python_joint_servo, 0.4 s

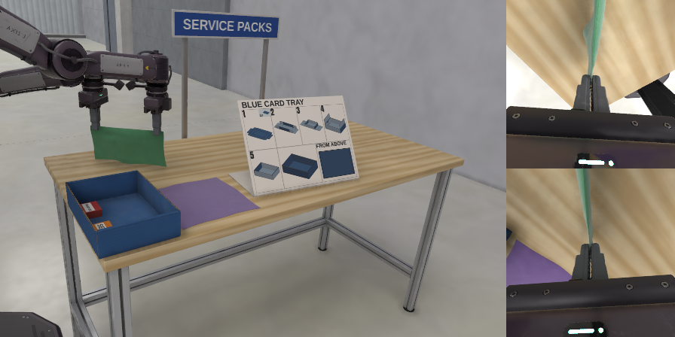R joints 54 -13 -15 31 -51 -84 -71, 615 9 134, -1 0 -100, 64 77 0, 2. L joints 8 8 -26 103 34 -110 -47, 453 142 133, -1 0 -100, -64 -77 0, 2. Torso joints 868. Base. Camera 145 -1212 533, 54 76 -37, 83 -56 7
right.servo_j([0.941, -0.228, -0.261, 0.546, -0.883, -1.465, -1.236])
right.gripper.move(0.002)
left.servo_j([0.147, 0.144, -0.448, 1.792, 0.591, -1.923, -0.824])
left.gripper.move(0.002)
torso.move(0.868)
base.move(0.000, 0.000, 0.000)

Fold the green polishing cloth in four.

right.servo_j([0.905, -0.207, -0.275, 0.578, -0.902, -1.453, -1.223])
right.gripper.move(0.000)
left.servo_j([0.126, 0.135, -0.463, 1.781, 0.596, -1.890, -0.814])
left.gripper.move(0.001)
